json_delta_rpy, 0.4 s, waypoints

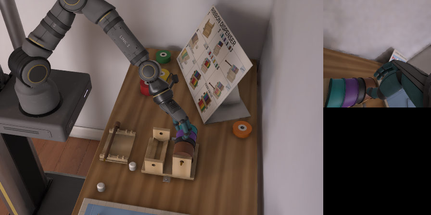R 560 -55 153, 18 -7 -98, 69 -70 17, 32, tips 13 17 104, 17 61 105, 3 62 105. Base. Camera 638 -830 1024, -13 70 -70, 98 18 0

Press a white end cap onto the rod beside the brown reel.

{"arm": {"position": {"x": 0.3, "y": -0.5, "z": -0.3}, "rotation": {"roll": -0.1, "pitch": -0.1, "yaw": 0.0}, "thumb": {"thumb_x": 0.1, "thumb_y": -0.2, "thumb_z": 0.0}, "middle": {"middle_x": 0.0, "middle_y": -0.6, "middle_z": -0.1}}, "base": {"forward": 34.0, "left": -73.2, "turn_left": 0.0}}
